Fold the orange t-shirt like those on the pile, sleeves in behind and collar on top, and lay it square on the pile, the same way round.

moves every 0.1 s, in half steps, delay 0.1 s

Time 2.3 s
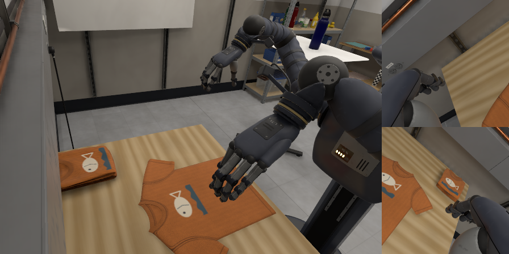C534 R534588447500600500413500451096t515488623i521606624m504606625r487607622l472604602e606558519 L530585332500600500587500550096t515512623i521394624m504394625r487393622l472396602e613569303

hold
B500500496
B501500485
B503500470
R500500504 L500500504 B505500456
L498500505 B506500444
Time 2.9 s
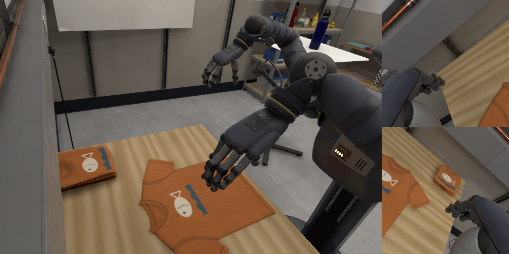C534 R536588454500600500410500456096t515488623i521606624m504606625r487607622l472604602e610558521 L526585339500600500590500544096t515512623i521394624m504394625r487393622l472396602e609569305

B506500435
R503500501 B507500429
L501498502 B507499426
B507499426
B507500429
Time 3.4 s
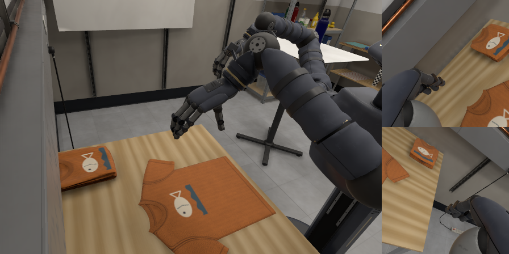C534 R548588484500600500402500479096t515488623i521606624m504606625r487607622l472604602e636558529 L510585375500600500598500521096t515512623i521394624m504394625r487393622l472396602e583569320

B507500436
L501500497 B506500445
B504500457
R499498498 B503500471
L500500496 B501500486
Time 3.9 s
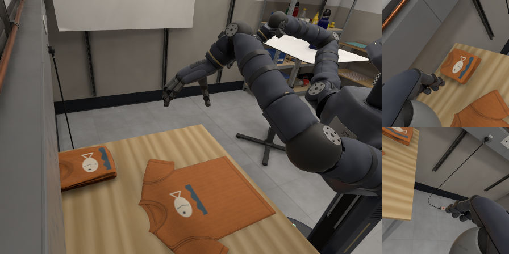C534 R564588505500600500400500500096t515488623i521606624m504606625r487607622l472604602e660558531 L504585406500600500600500500096t515512623i521394624m504394625r487393622l472396602e563569339

R498500494 L500500494
R498500494
hold
hold
hold
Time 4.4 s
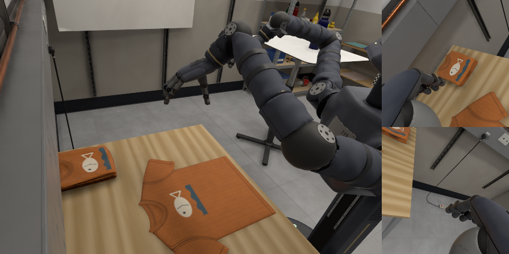C534 R565588505500600500400500501096t515488623i521606624m504606625r487607622l472604602e663558531 L504585408500600500600500499096t515512623i521394624m504394625r487393622l472396602e561569340

R499512496500492500500t500505501i500495501m500494500r500494500l500496502 L497506497500504500500t500495501i500505501m500506500r500506500l500504502
R499524492500484500500t500512501i500488501m500488500r500488500l500491505 L495512493500508500500t500489501i500512501m500512500r500512500l500509505
R498532488500480500500t500512501i500487501m500488500r500488500 L493516492500510500500t500488501i500513501m500512500r500512500
R496536489500478500500t500505501i500498500m500499500r500495500 L493516494500512500500t500495501i500502500m500501500r500506500
R497536486500476500500t500520501i500491501m500496500r500496500l501496502 L493518492500512500500t500480501i500509501m500504500r500505500l501504502
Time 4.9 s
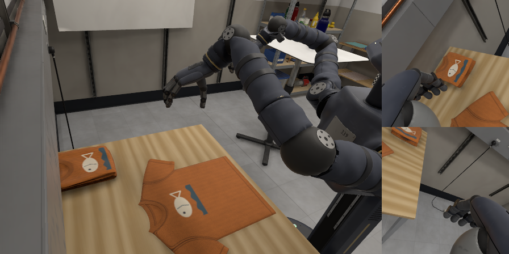C534 R564593503500600500401500490079t515500624i521593626m504595625r488595622l472596607e662562534 L503587407500600500600500493079t515501624i521407626m504405625r488405622l472404607e560571338

R496538484500474500500t500505500i500498500m500498500r500497500 L490520491500514500500t500495500i500502500m500502500r500503500
R495540481500474500500t501520499i500489500m500492500 L489520489500514500500t501480499i500511500m500508500
R496542478500472500500t500493499i500502499m500497500 L489522489500516500500t500507499i500498499m500503500
R496542478500470500500 L489524489500516500500m500501500
R497542474500468500500 L489526487500516500500
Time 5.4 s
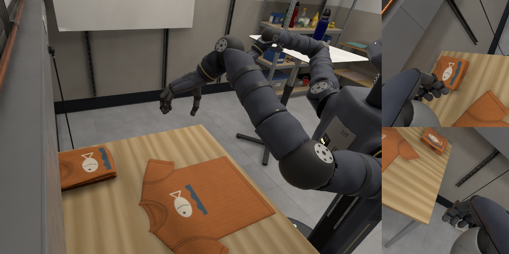C534 R563605498500600500407500463067t515508625i521589626m504590625r488592622l473592608e657572539 L500593404500600500598500478067t515493625i521411626m504410625r488408622l473408608e560576333

R496540472500466500500 L489526487500518500500
R495540470500466500500 L489526487502518499500
R496540465500464500500 L489528487502518499500
R496538461500464500500t500499500 L486528486500520500500
R495536459500464500500 L486528486500520500500
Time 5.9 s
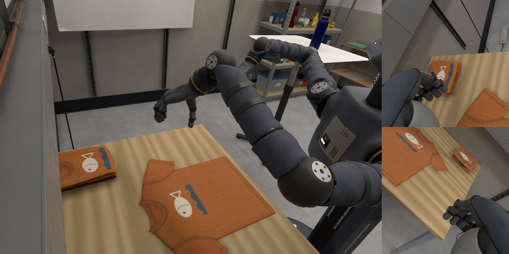C534 R562615490500600500422500438072t515504625i521591625m504590625r488592622l473592608e650579542 L497600401500600500593500464072t515497625i521409625m504409625r488408622l473408608e559582329

R495534457500462500500 L487528488500520500500
R494532455500462500500 L486530486500520500500
R493530453500462500500 L486528486500520500500
R494528451500462500500 L486528486500520500500
R495526446500462500500 L486528486501520502500
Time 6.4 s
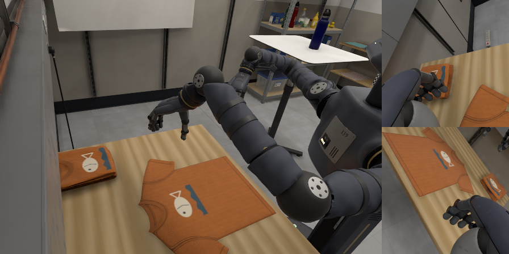C534 R560624479500600500448500414073t515503625i521591625m504590625r488592622l473592608e635595544 L493608397500600500585500447072t515497625i521409625m504409625r488408622l473408608e559588326

R496522444500462500500 L488530485500520500500
R495520442500462500500 L488530485500520500500e503514490
R495516442500464500500 L487530488502518499500
R497514439500464500500 L486528486500518500500
R497512439500464500500 L489526487500520500500
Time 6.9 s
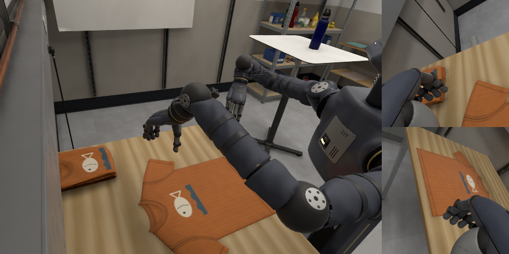C534 R559629462500600500484500401073t515503625i521591625m504590625r488592622l473592608e609617536 L489616393500600500573500431072t515497625i521409625m504409625r488408622l473408608e560594324

R497510439500466500500 L489526487500518500500
R497506439500466500500 L489526487500518500500
R497504439500468500500 L489524489500518500500
R495502440500470500500 L490524491500516500500
R495500440498470501500 L489522489500514500500
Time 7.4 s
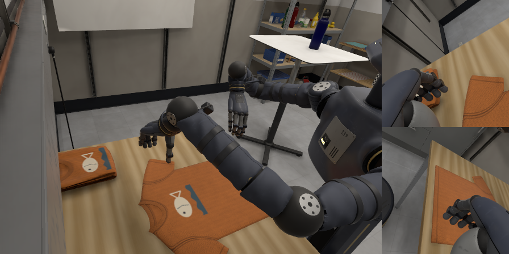C534 R558631447500600501512501401073t515503625i521591625m504590625r488592622l473592608e594623525 L486623390500600500561500421072t515497625i521409625m504409625r488408622l473408608e559597324

R498500443498472501500 L489522489500514500500
R499498445500474500500 L490520491500514500500
R498498449500476500500 L493518492500514500500
R497496452500476500500 L493518492500512500500
R498496456500480500500 L493516492500510500500
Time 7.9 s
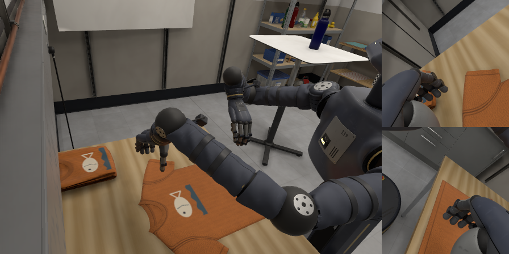C534 R557631433500600500536500407073t515503625i521591625m504590625r488592622l473592608e580625511 L484628388500600500550500414072t515497625i521409625m504409625r488408622l473408608e559600327

R498496460500484500500 L493514494500510500500
R500498477500490500500
L500502500
hold
hold
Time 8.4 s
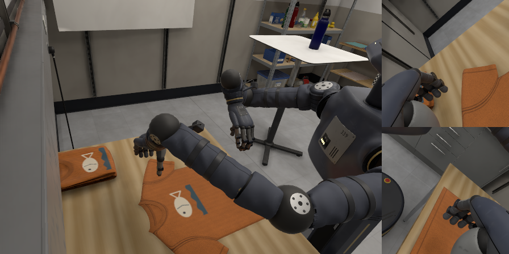C534 R556630426500600500546500411073t515503625i521591625m504590625r488592622l473592608e574624503 L483631387500600500546500411072t515497625i521409625m504409625r488408622l473408608e558601328

R497512499t500503500i500495500m500496500r500496500l500496501 L499512498t500497500i500505500m500504500r500504500l500504501
R497524497t500511500i500488500m500489500r500488500l500495501 L499524498t500489500i500512500m500511500r500512500l500505501
R496536495l500496500 L499536498i500506500m500503500r500506500
R498540494t501510500i500495500m500498500r500494500l499497499 L499540498t500499500i500502500m500502500l499498499
R497546493t500500499i500498500m500498500r500498500l499504499 L499546496t500497500i500503500m500504500r500503500l499498499
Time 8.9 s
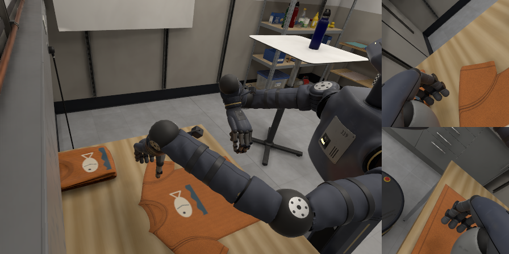C534 R556636425500600500545500411053t515512625i521580625m504581625r488581622l474583611e575627503 L483636387500600500546500411056t515488625i521418625m504416625r488417622l474416611e559603328

R495548493t500506499i500495499m500497499l499498498 L497546497t501486498i500509499m500506499l499502499
R495550493t501521496i500487498m500491498 L499550496t500499500i500503500m500503500r500503500l499496499
R495548493t500500501i500501500m500499500l499499499 L499548498t500492499i500505500m500504500r500501500l499501498e505518496
R495546493t500493501m500502501l499500500 L499546498t499505500i500497500m500501500l499499499
R495542493l500500501 L499542496i500498500
